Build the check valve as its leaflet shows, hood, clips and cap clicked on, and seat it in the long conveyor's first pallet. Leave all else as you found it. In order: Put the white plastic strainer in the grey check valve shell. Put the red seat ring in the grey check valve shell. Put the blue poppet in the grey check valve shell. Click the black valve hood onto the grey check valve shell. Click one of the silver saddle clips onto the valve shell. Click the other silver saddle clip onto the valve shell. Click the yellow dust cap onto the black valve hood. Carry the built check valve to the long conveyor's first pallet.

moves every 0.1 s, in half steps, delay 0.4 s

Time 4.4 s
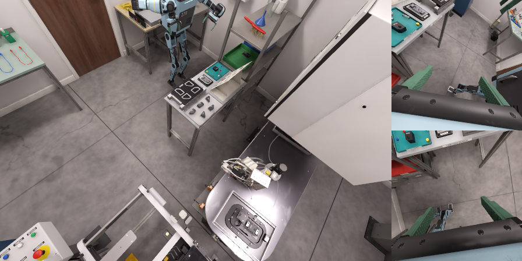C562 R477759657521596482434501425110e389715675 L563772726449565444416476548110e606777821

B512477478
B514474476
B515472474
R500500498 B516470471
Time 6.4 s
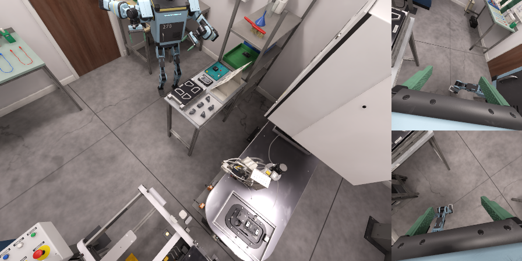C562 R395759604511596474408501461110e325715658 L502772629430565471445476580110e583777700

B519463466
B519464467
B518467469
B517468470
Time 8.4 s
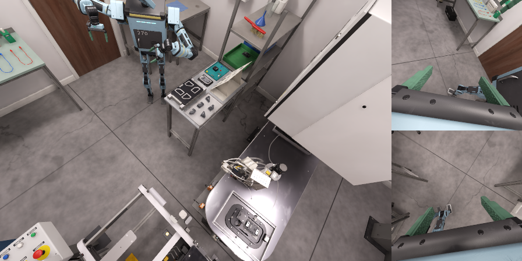C562 R317759591502596472400501496110e269715667 L426772577424565498477476594110e524777612

hold
hold
hold
hold
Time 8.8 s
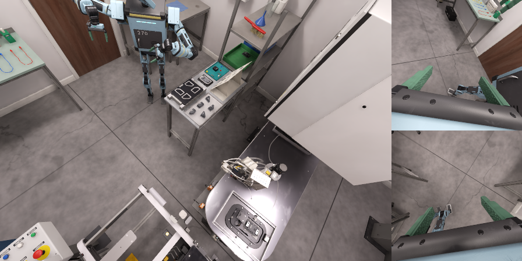C562 R317759592502596472400501496110e269715667 L426772577424565498477476594110e524777612

hold
L502500504502502502500
L502502508502502506500e513496509
L505502510504502508500e523490515
L507502514507502510500e527488518
L511500513507502512500e531488522
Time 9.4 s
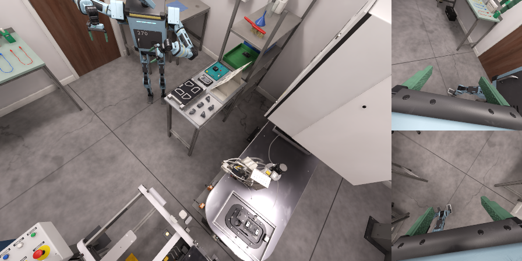C562 R317759592502596472400501496110e269715667 L426772577424565498477476594110e524777612

L513502515509502516500e538486528
L515498515509500518500e540480534
L519494513511496521500e544476540
L525492509513492523500e547474545
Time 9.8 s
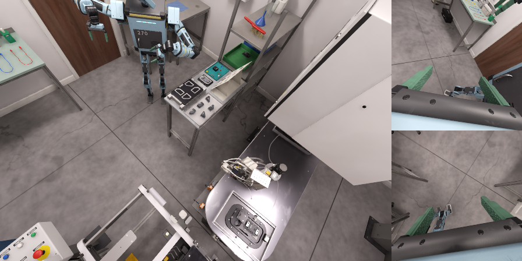C562 R317759592502596472400501496110e269715667 L427773579420560501480471594110e528775615

L530496502515486523500e549472551
L536490494513480525500e549464555
L543492485515474525500e548460561
L555494475515466525500e546454565
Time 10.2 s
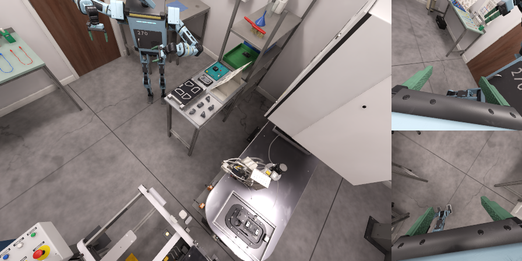C562 R317759592502596472400501496110e269715667 L431772582412548504483461591110e537771622

L566496464513458523500e542450570
L581504453515452519500e538448572
L599510446515444513500e532442574
L617522445514436507500e526438577
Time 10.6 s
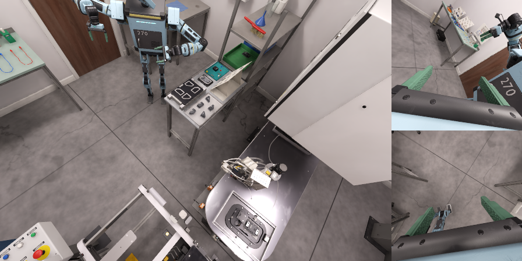C562 R317759592502596472400501496110e269715667 L439770580405531493477448582110e547764634

L635532450516432503500e521436579
L654540459516428497500
L671548472517426489500
L682556494521426483500
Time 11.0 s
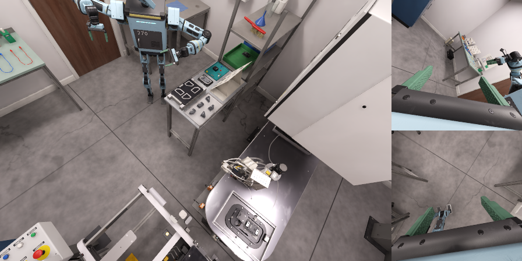C562 R317759592502596472400501496110e269715667 L458772570411522460456436563110e555752649

L691554517521426481500e494434574
L693552541525428477500e488442571
L694550567529430474500e482438565
L679546590531434474500e479438559
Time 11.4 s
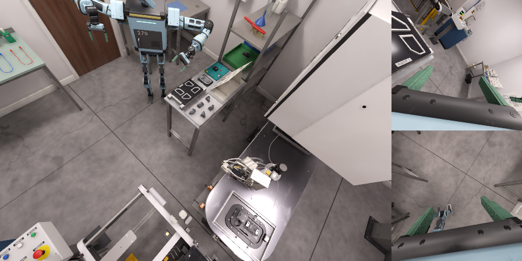C562 R317759592502596472400501496110e269715667 L492781563445533424429433523110e558738666

L666536607531438474500e475442554
L649526618533442474500e475448550
L629520625535446478500e472452542
L605510622531454480500e474458538
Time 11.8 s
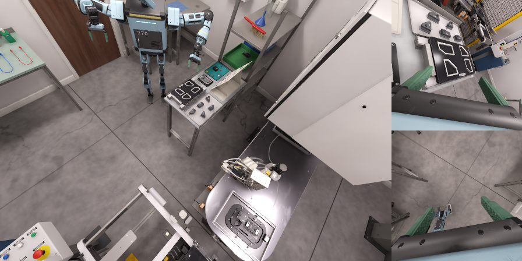C562 R317759592502596472400501496110e269715667 L529791571489552415420445477110e556724681

L585506619529460484500e474462532
L570500610527464486500e476466527
L552498597524470491500e479474521
L536496576518476493500e483480517
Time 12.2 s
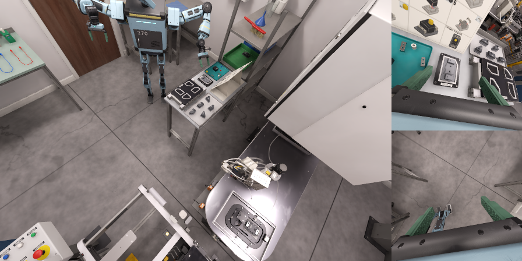C562 R317759592502596472400501496110e269715667 L564797599538569438434473430110e550712692

L525496559514482493500e489484513
L514498537510488495500e492490504
L507496518e496494504
Le500498500
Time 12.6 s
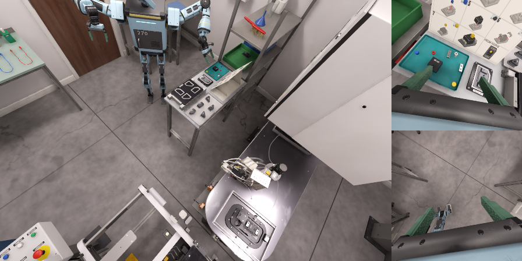C562 R317759592502596472400501496110e269715667 L577797620556574461450492414110e545705699

L502500500
hold
hold
L515512483500502500460
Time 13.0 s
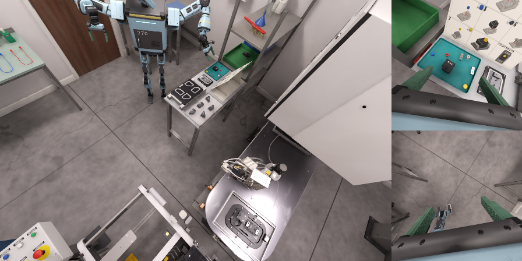C562 R317759592502596472400501496110e269715667 L581796629561574472459500409110e543702700

L532526466500504498460
L547538449500508498460
L557544439498508496460
L560546434498508496460e535560454
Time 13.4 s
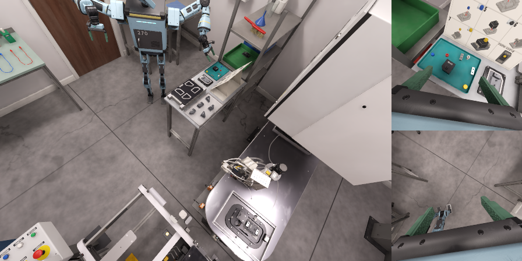C562 R317759592502596472400501496110e269715667 L581796629561574472459500409110e543702700

L558548435498510496460
L558546437498510496500
L555542441498508496500
L543542453498506496500
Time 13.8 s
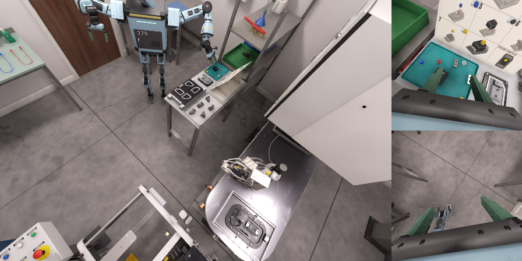C562 R317759591502596472400501496110e269715667 L592805618561573468454500411057e550710692

L530540466498504498500
L517530483
L506520496500502500500
L500510500
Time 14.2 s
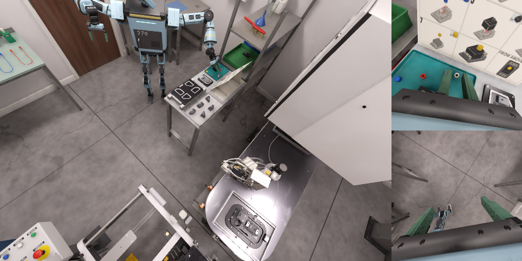C562 R317759592502596472400501496110e269715667 L604815605561571464448500414024e556723681

L500504500
hold
hold
hold
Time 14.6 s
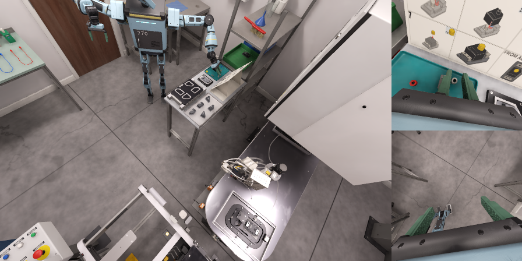C562 R317759592502596472400501496110e269715667 L607821602560570462447500415024e558729676

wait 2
L500516500500500498500
L500534498
L500540498
L502534500
L500526500
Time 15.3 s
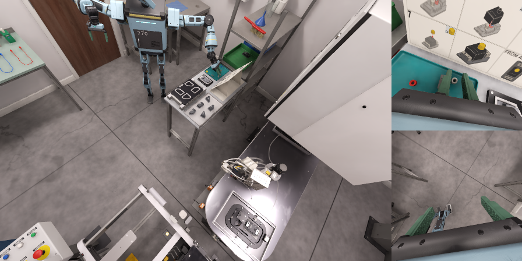C562 R317759592502596472400501496110e269715667 L607821602560570462447500415024e558730676

L500518500
hold
hold
hold
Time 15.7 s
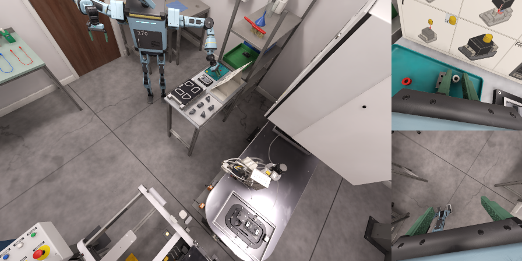C562 R317759591502596472400501496110e269715667 L608829601561570462447500415024e558734673

L500500502500500500476
hold
hold
hold
hold
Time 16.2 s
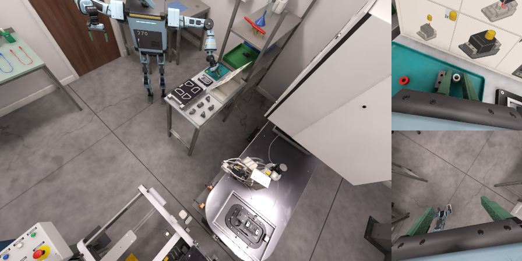C562 R317759592502596472400501496110e269715667 L608831601561570462447500415024e558735672

hold
L500474500
L496448498
L479432491500502500500
L457434480500506500500
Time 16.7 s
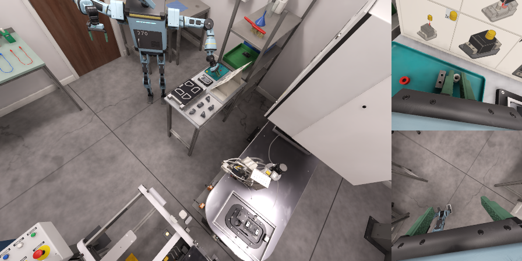C562 R317759592502596472400501496110e269715667 L608831601561570462447500415014e558735672

L432458468500508500500
L414486459500510500500e500504504
L405500455500512500500e504520492
L403502455500512500500
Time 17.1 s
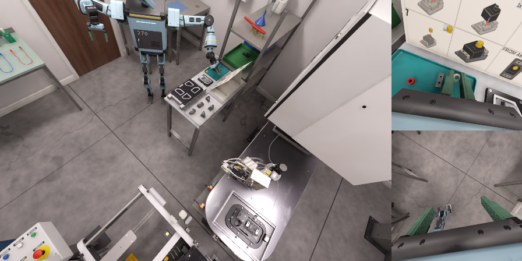C562 R317759592502596472400501496110e269715667 L606822601561570462446500416014e558730675

L409500457500512500500
L412506461500512500500
L432514470500508500500
L455524479500506500500
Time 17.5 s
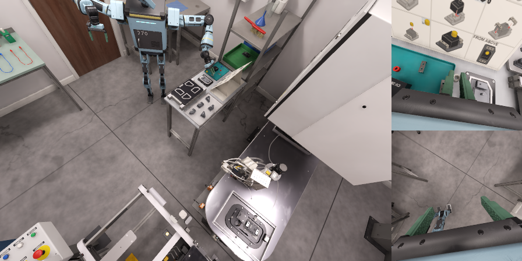C562 R317759592502596472400501496110e269715667 L586816592557570457439500420014e558729676

L477528489
L492522496
L498512500
L500504500
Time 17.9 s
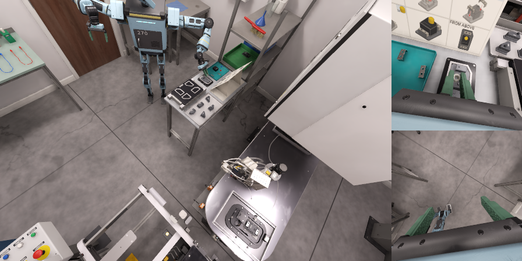C562 R317759592502596472400501496110e269715667 L569818584554570453434501425014e558735671

hold
hold
hold
hold
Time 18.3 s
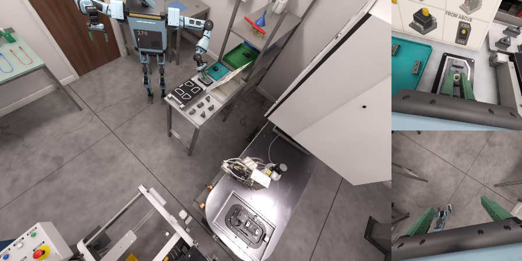C562 R317759592502596472400501496110e269715667 L567822583554570452433500426014e558738668

hold
L500508498
L498518496500500502500
L498520496
L500516498
hold
L500502502
hold
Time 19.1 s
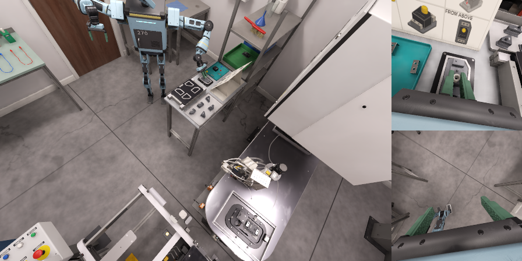C562 R317759592502596472400501496110e269715667 L567824583553570452433500426014e558739667

hold
L500502500500500500510
L500502500500500500508
hold
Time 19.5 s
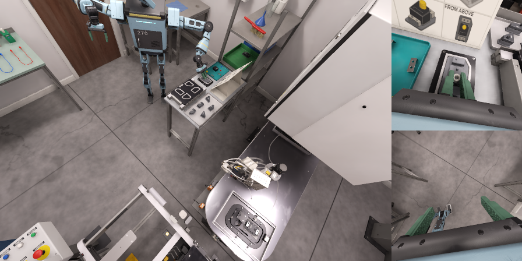C562 R317759592502596472400501496110e269715667 L567826583553570452433500426014e558740667

hold
hold
hold
L504474504
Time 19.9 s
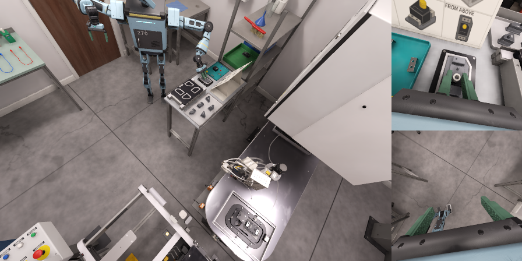C562 R317759592502596472400501496110e269715667 L567826583553570452433500426022e558740667

L513450511500496500509
L538454534500486500500
L563474556500478500500
L580490570500474500500
L582498573500474500500
L582500573500474500500e494476530
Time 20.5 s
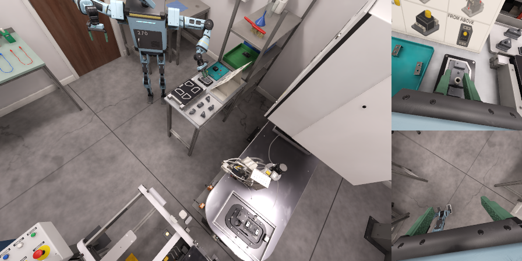C562 R317759592502596472400501496110e269715667 L569819585554570453435500424031e558737669

L582500575500474500500
L582500575500472500500
L582498575500472500500
L580500572500474500500
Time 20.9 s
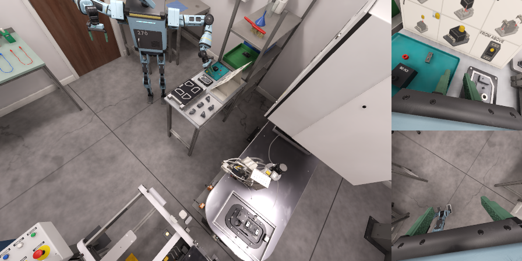C562 R317759592502596472400501496110e269715667 L586817600562570464450500413031e558728676

L574502568500476500500
L559506557500480500500
L547512543500484500500
L525518525502490500500
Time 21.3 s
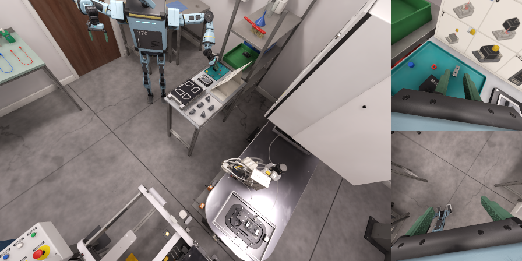C562 R317759592502596472400501496110e269715667 L604817616568570478469500405031e556724681

L509518510
L502512502
hold
hold
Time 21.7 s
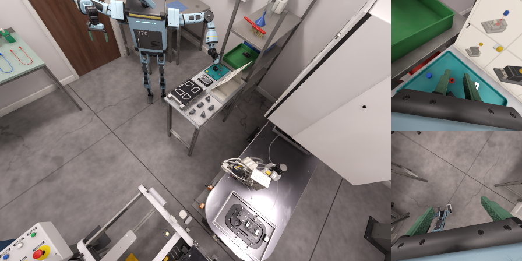C562 R317759592502596472400501496110e269715667 L616819627570570487482500402031e556723681

hold
hold
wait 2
L498518500
L498536500
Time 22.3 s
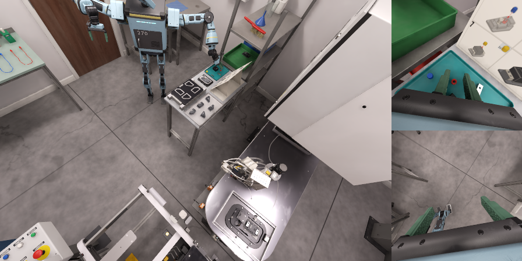C562 R317759592502596472400501496110e269715667 L617821627570570488483500401031e556725680

L500542498
L500536498
L500528500
L498518500
L500508500
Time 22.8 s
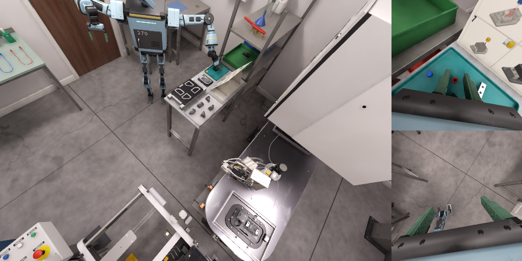C562 R317759592502596472400501496110e269715667 L616826627570570488483500401031e557727679

hold
hold
L498500500500500500468
hold
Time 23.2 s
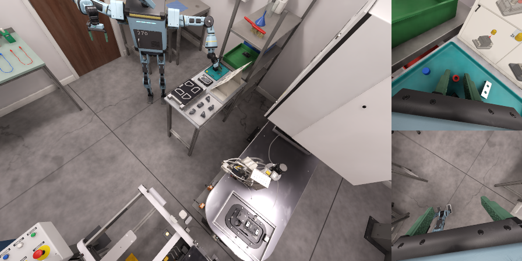C562 R317759592502596472400501496110e269715667 L616831627570570488483500401031e558731676

hold
hold
hold
hold
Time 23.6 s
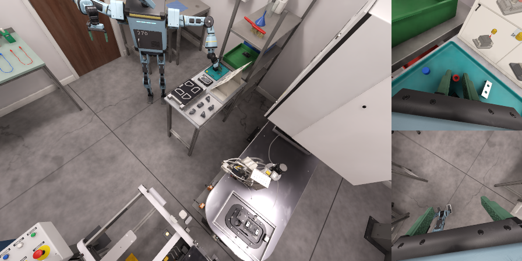C562 R317759592502596472400501496110e269715667 L616831627570570488483500401026e558731676

L502476500
L498450498e494472528
L487432487500504500500
L472432470500510500500
L453458447500518500500
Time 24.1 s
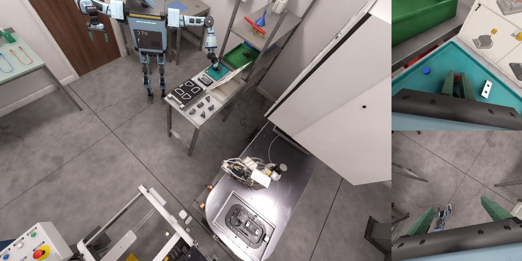C562 R317759592502596472400501496110e269715667 L616831627570570488483500401015e558731676

L438486429500524500500
L429500422500526500500
L429500422500526500500
L427500422500526500500
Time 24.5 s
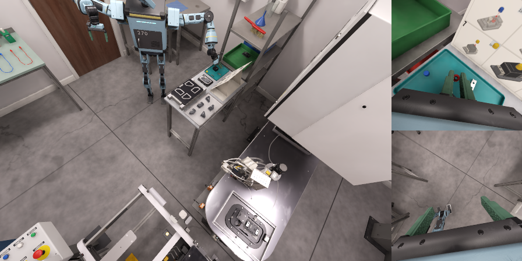C562 R317759592502596472400501496110e269715667 L612817623570570485478500402015e556724682

L427500420500526500500
L427502420498526500500
L429500422498526500500
L434500428500526500500
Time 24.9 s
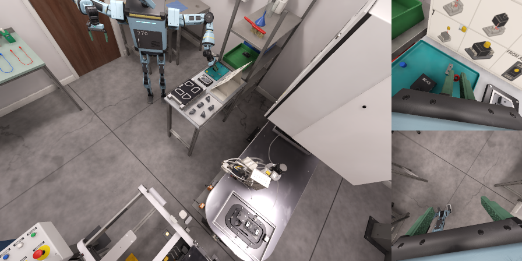C562 R317759592502596472400501496110e269715667 L597817606566570472460500408015e557726679

L436502432500524500500
L449512445500518500500
L464520462500514500500
L481522481
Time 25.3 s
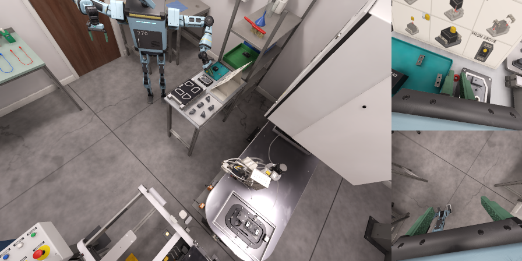C562 R317759592502596472400501496110e269715667 L582817590559570459443500418015e558731674

L494520494
L500512500
hold
hold
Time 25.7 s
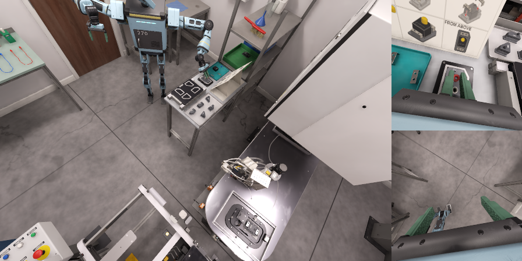C562 R317759591502596472400501496110e269715667 L572820579553570452433500426015e558738668

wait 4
L500508500
L500514500
L500518500
L500516500
L500514500
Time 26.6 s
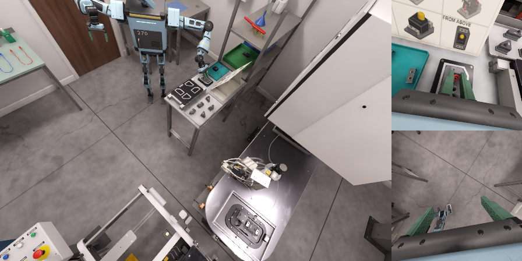C562 R317759592502596472400501496110e269715667 L572822579553570452433500426015e558739666

L500510500
L500506500
hold
hold
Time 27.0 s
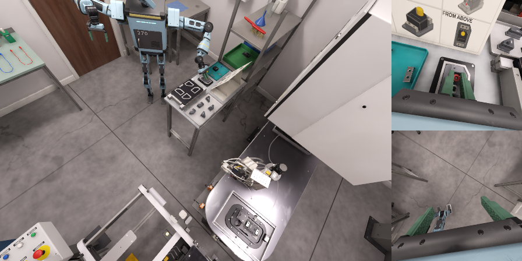C562 R317759592502596472400501496110e269715667 L572825579553570452433500426015e558741665

hold
L500500500500500500510
L500500500500500500508
hold
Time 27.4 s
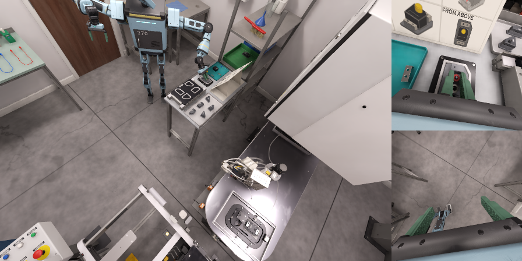C562 R317759592502596472400501496110e269715667 L572826579553570452433500426015e558742665

hold
hold
hold
L502474504500498500500
L509450514500494500509
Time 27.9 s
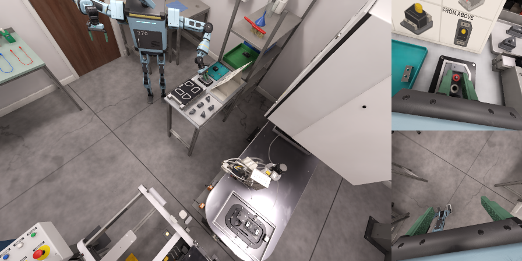C562 R317759592502596472400501496110e269715667 L572826579553570452433500426023e558742665

L532452542500476500500
L556470571500458500500
L569488588500450500500
L571498592500448500500e498484528
L572500596500446500500e497486524
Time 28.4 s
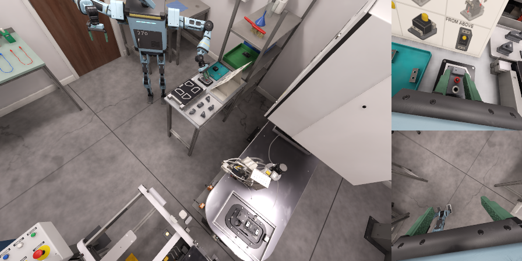C562 R317759591502596472400501496110e269715667 L573820581555570454436500423032e558739667

L570500594500446500500
L570500596500446500500
L570502596500446500500
L568500594500446500500
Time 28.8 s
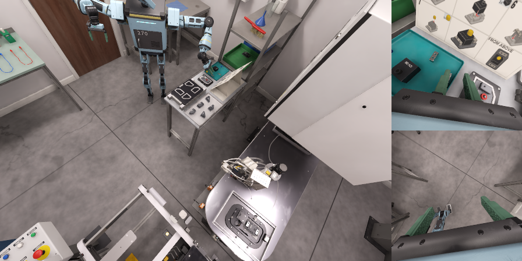C562 R317759591502596472400501496110e269715667 L588817600568570477468500405032e558733673

L566500594502446502500
L563500593502448502500
L559500587500450500500
L548506571500458500500
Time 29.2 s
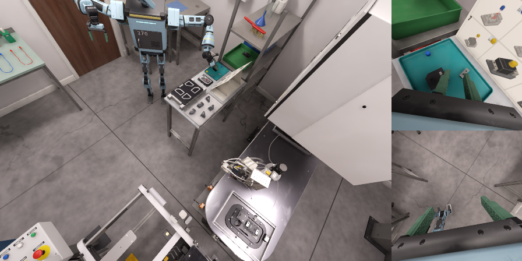C562 R317759592502596472400501496110e269715667 L603817620571570505508499400032e558730676

L535512554500468500500
L520518531500482500500
L509520512
L502512502
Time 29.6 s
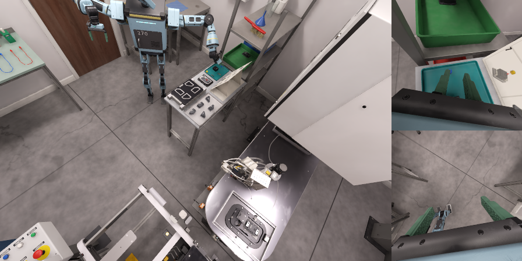C562 R317759592502596472400501496110e269715667 L616817640564570532545500411032e557729676

L500504500
hold
hold
hold
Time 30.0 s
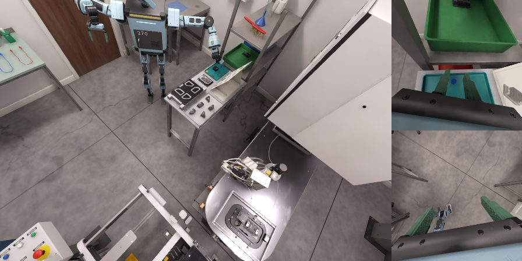C562 R317759592502596472400501496110e269715667 L620821645560570539555500416032e558732674

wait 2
L500516500
L500534500500498500500
L500542500
L500538500
L500528500
L500516500
